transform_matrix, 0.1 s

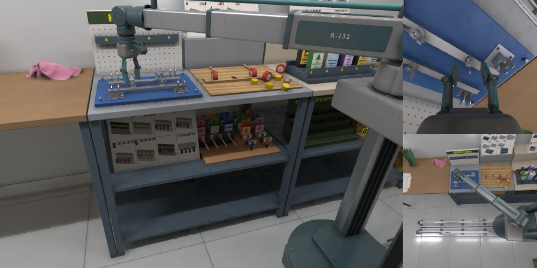R 746 -566 878, 0 0 -100, 81 59 0, 46. Base. Camera 744 518 1202, -23 -84 -49, -97 25 1
matrix: -0.591 0.807 -0.001 0.746 0.807 0.591 0.000 -0.566 0.000 -0.001 -1.000 0.878; gripper: 0.046
base: 0.000 0.000 0.000

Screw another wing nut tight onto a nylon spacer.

matrix: -0.591 0.806 -0.002 0.744 0.806 0.591 0.000 -0.566 0.002 -0.002 -1.000 0.876
